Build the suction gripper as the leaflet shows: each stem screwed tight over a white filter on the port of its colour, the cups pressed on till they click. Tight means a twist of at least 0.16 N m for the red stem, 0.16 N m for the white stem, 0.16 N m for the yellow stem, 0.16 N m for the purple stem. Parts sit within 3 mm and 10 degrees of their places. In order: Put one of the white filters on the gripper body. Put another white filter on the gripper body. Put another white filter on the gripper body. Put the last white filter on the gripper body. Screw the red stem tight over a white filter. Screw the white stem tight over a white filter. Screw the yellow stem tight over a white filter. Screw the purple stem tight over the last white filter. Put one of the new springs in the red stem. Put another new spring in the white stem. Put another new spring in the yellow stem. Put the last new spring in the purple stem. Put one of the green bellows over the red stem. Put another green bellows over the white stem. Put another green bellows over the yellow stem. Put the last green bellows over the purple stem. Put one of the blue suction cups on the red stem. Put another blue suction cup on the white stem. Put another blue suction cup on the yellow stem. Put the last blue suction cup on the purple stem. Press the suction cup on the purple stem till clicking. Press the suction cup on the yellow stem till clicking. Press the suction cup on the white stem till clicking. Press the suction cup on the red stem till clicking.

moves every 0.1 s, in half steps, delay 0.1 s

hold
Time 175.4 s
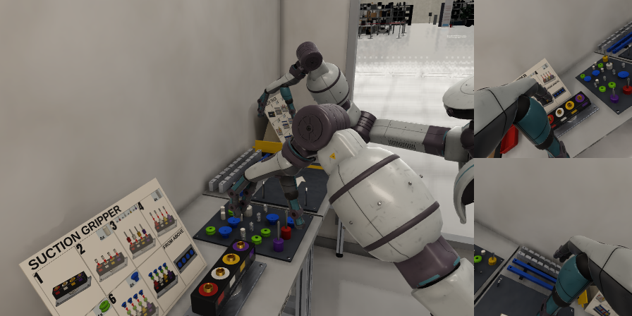C521 R540588596500600501412500548119t521486652i530630654m506630655e633613626 L518599427499600500588501452119t521513652i530370654m506370654e603617351

hold
Li501500500m501500500
Li503500500m502500500
Lm503500500
Li503499500
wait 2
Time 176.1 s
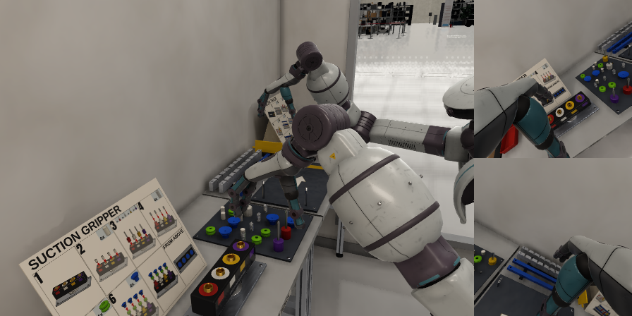C521 R540588596500600501412500548119t521486652i530630654m506630655e633613626 L518599427499600500588501452119t521514652i533370654m509370654e603617351

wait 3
R500496500
R500492500e501492498 L500502500e499502502
R501488498e501488498 Le501504503
R501484498e502486496 Le499504502
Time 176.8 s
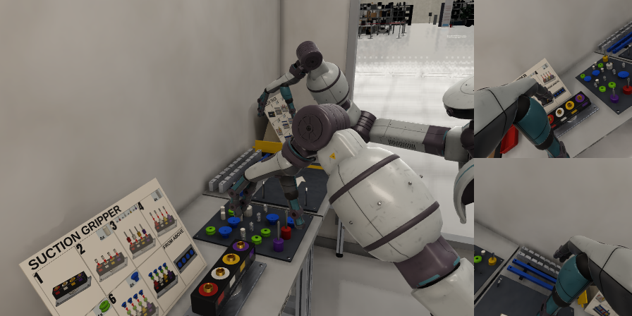C521 R540586596500600500412500548119t521486652i530630654m506630655e633611626 L518600427499600500588501452119t521514652i534370654m509370654e603617351

R500482500e502484496 Le498504504
R500478500e502480496 Le498502504
R500478500e502480496 Le500504504
R502474501e501478494 Le500504504
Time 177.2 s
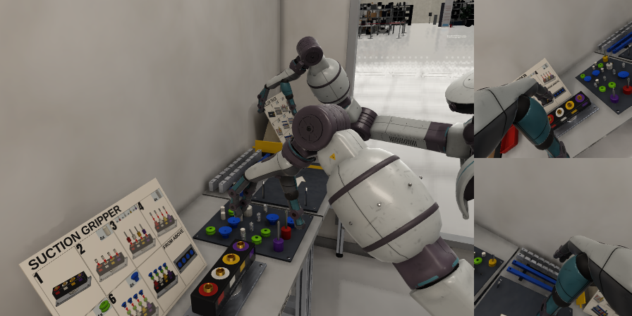C521 R540582596500600500412500548119t521486652i530630654m506630655e634607625 L518600427499600500588501452119t521514652i534370654m509370654e602618352

R502468501e501472494 L500502500e502504505
R500468500e501470494 Le502504505
R498466499e502468492 Le501504507
R500462500e502466492 Le503502508
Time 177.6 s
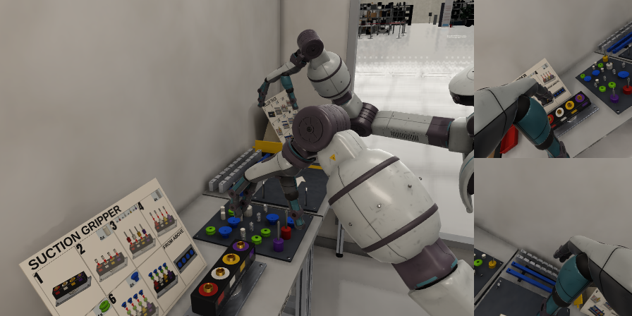C521 R540575596500600500412500548119t521486652i530630654m506630655e634601623 L518600427499600500588501452119t521514652i534370654m509370654e603619353

R500458500e502464492 Le505502509
R500460500e502462492 Le505500507
R500458500e502462492 Le507500508
R500456500e502460492 L500502500e507500508
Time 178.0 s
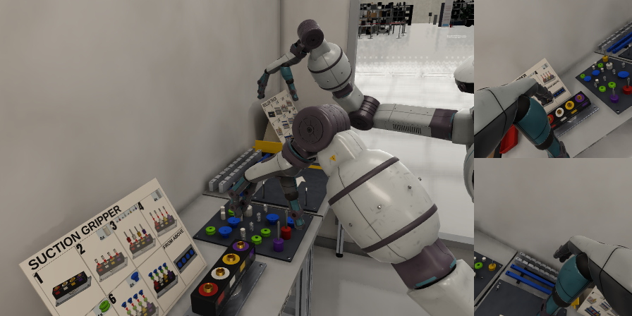C521 R540567596500600500412500548119t521486652i530630654m506630655e634592621 L518600427499600500588501452119t521514652i534370654m509370654e604619355

R500452500e500458491 Le507498508
R500454500e500460491 Le508496506
R500452500e498458490 Le510494507
R500452500502500501500e500458491 Le512494508
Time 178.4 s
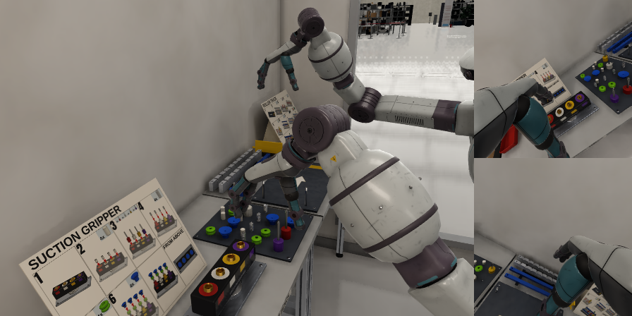C521 R540558596500600500412500548119t521486652i530630654m506630655e634585620 L518600427499600500588501452119t521514652i534370654m509370654e605619356

R500454500e502458492 Le512494508
R500458500e504462493 Le512494508
R500462500e504462493 Le513492506
R501460498e504462493 Le514490507
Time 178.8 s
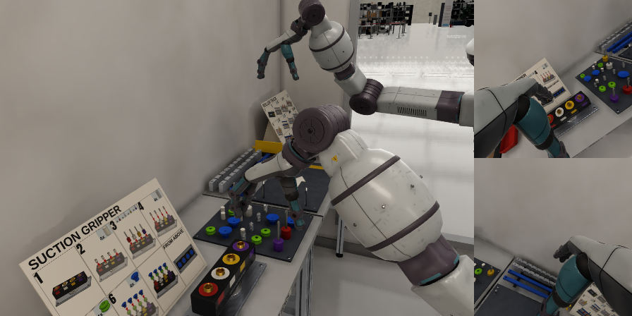C521 R540548596500600501412500548119t521486652i530630654m506630655e634577618 L518600427499600500588501452119t521514652i534370654m509370654e608618358

R501458498e504460491 Le516490508
R500456500e507458490 Le518488509
R502456501e509456491 Le519486507
R502458501e509456491 L502502501e519486507
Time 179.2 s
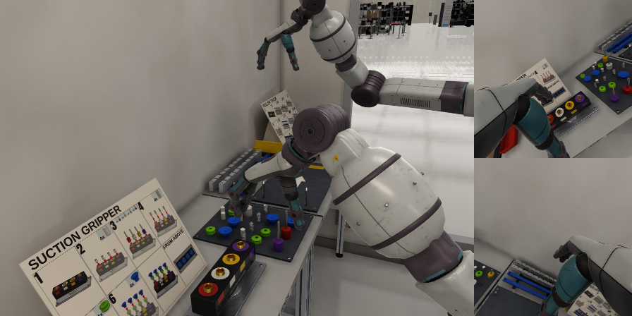C521 R540539596500600501412499548119t521486652i530630654m506630655e635568616 L518600427499600500588501452119t521514652i534370654m509370654e611616359

R500458500e508458488 Le519486507
R500460500e509458487 Le519484507
R501462498499500502500e512460488 Le521482508
R500466500e515460487 Le521482508
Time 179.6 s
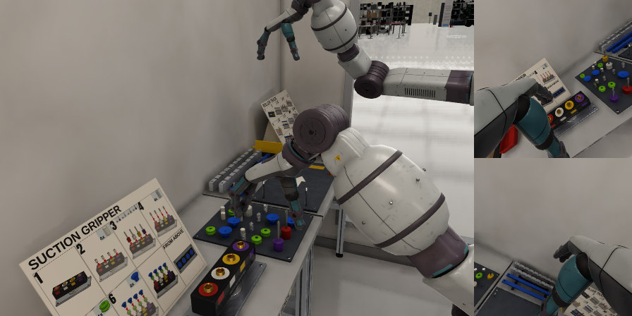C521 R540529596500600501412500548119t521486652i530630654m506630655e637556613 L518600427499600500588501452119t521514652i534370654m509370654e616612361

R500470500e515462487 L500498500e521482508
R500474500e513466486 Le516484508
R500478500e509472487 L500500500e513488504
R497482501e506478487 Le512488503
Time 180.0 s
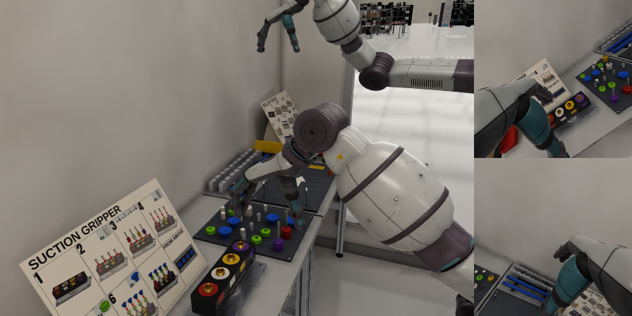C521 R540523596500600501412499548119t521486652i530630654m506630655e640549610 L518600427499600500588500452119t521514652i534370654m509370654e620608363

R497486501e506482487 L500498500e509490504
R500484500e505482489 L500494500e507492504
R501490503e503488490 Le505494503
R499496502501500498500e500496491 L502498501
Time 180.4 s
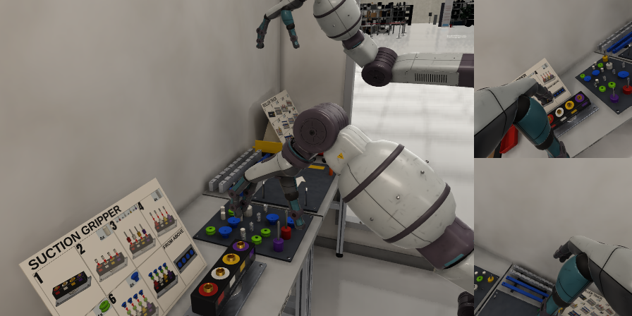C521 R540521596500600501412499548119t521486652i530630654m506630655e641546608 L518600427499600500588501452119t521514652i534370654m509370654e621607363

R498498499e497496492
R498502499e498502495
hold
hold
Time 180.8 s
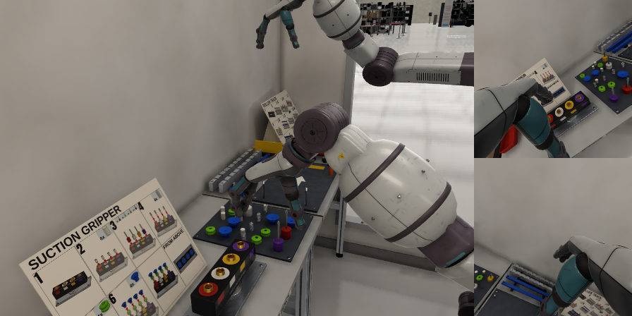C521 R539521596501600501412500548119t521486652i530630654m506630655e641547606 L518600427499600500588500452119t521514652i534370654m509370654e622606363

hold
B501501500
B504505501
B508511503
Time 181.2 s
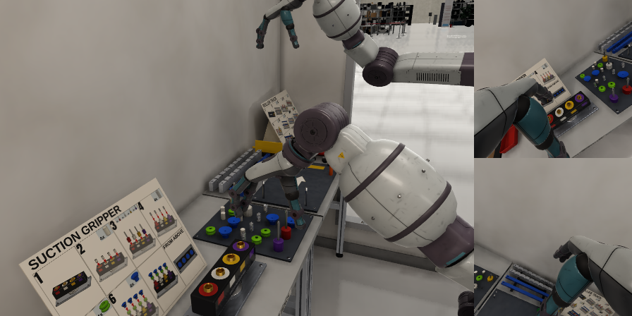C521 R540521596500600501412500548119t521486652i530630654m506630655e641546606 L518600427499600500588501452119t521514652i534370654m509370654e621606363

L495502497 B512518505
B516524506
B519528508
B522532509
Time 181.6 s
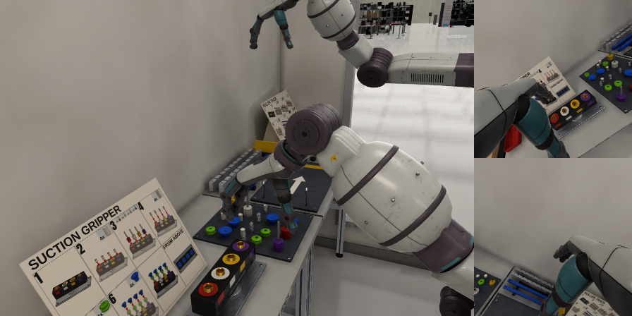C521 R531521591500600501411500546119t521486652i530630654m506630655e632547602 L512599421499600500588501453119t521514652i534370654m509370654e616606359

B524535509
B525536509
B525536510
B525536510
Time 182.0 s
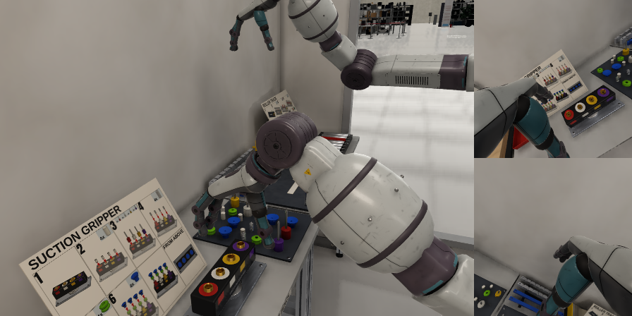C521 R510521576500600501410500544119t521486652i530630654m506630655e608546589 L496600406499600500590501456119t521514652i534370654m509370654e600606345

B523534509
B521531508
B518526507
B515521506
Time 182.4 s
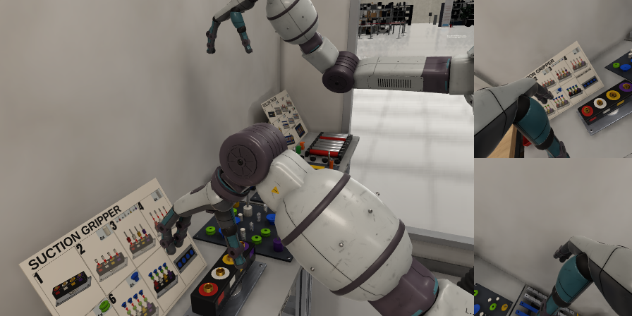C521 R494521564501600501409500542119t521486652i530630654m506630655e595546581 L484600394499600500591500458119t521514652i534370654m509370654e592606337

B511515504
B506509502
hold
hold
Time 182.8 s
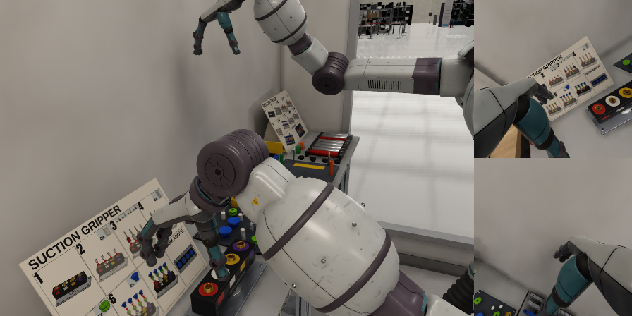C521 R485521557501600501409500541119t521486652i530630654m506630655e586546576 L477600387500600500591500459119t521514652i534370654m509370654e586606332

L505486516i500501500m500501500
R502500501 L504480533t500496501i500504501m500504500
L501490561t500493501i500507501m500508500
L502506586500498500500t500490501i500509501m500510500
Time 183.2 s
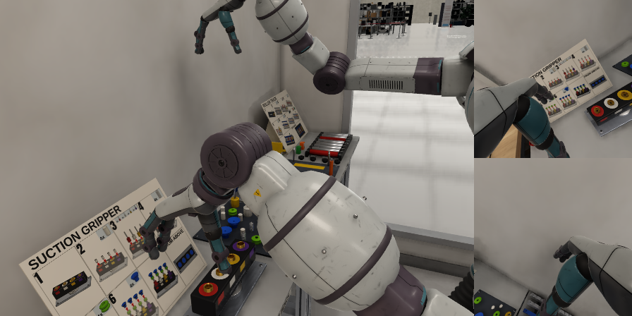C521 R487520558500600501409500541119t521486652i530630654m506630655e586546576 L479597392499600500591501459119t521512652i534373654m509372654e583605333

L504510605t500490500i500510500m500511500
L507508613500498500500t500490500i500510500m500511500
L508508615t500489500i500511500m500511500e457520557
L509510614t500489500i500511500m500511500e457524566
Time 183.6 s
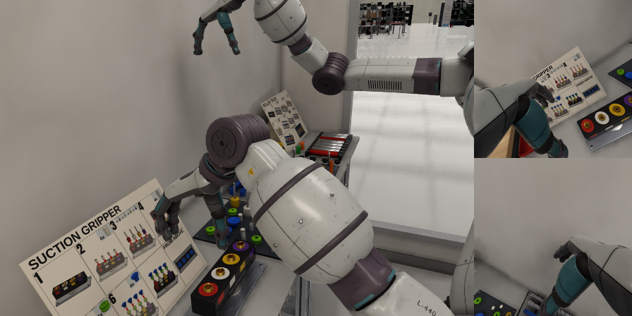C521 R486521557500600501409500541119t521486652i530630654m506630655e586546576 L479599410499600499592500460095t522500653i534384655m509384654e577606339

L507510613502498501500t500488500i500511500m500511500
L507512613t500489500i500511500m500511500
L507512613t500489500i500511500m500511500
L507510613500498500500t500490500i500511500m500511500
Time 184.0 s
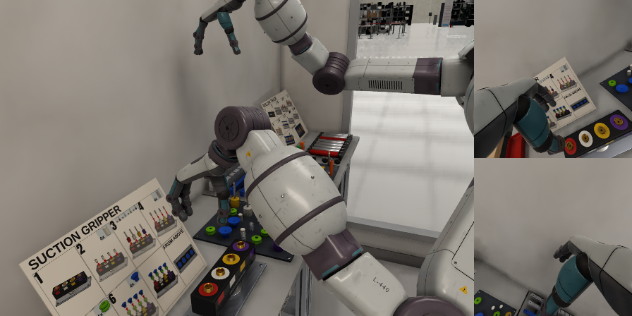C521 R486521557500600501409500541119t521486652i530630654m506630655e586546576 L481601434500600500592500462068t522486653i534398655m509398654e568611353

L507508613t500491500i500511500m500511500
L506510614t500491500i500511500m500511500
L507512613t500491500i500511500m500511500
L507512613500498500500t500491500i500506500m500505500
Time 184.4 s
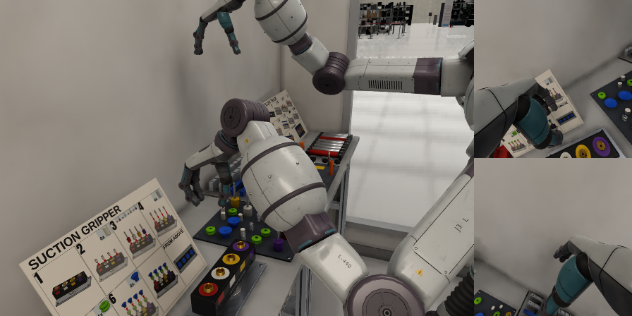C521 R486521558500600501409500541119t521486652i530630654m506630655e586546576 L482603458500600500593500463043t522475653i534412655m509412655e559614371

L507510613t500491500i500505500m500505500
L507510613502498501500t500494499i499505499m500504499
L509510614t500501500i500502500m500501500
L509510614t500499500m500501500
